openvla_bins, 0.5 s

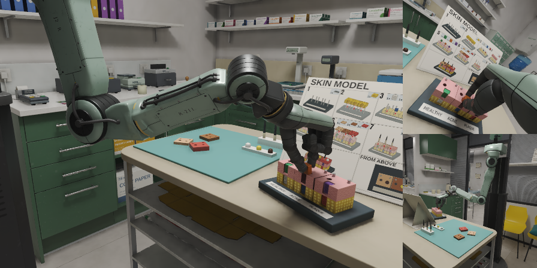R 236 64 679, 22 90 37, 90 -33 27, 0, tips 20 42 149, 22 68 150, 8 54 76, -13 51 67. Base. Camera 347, 1 -96 -27

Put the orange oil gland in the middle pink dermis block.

133 131 130 112 120 158 0 128 128 128 128 128 128 128 128 128 128 128 128 128 128 128
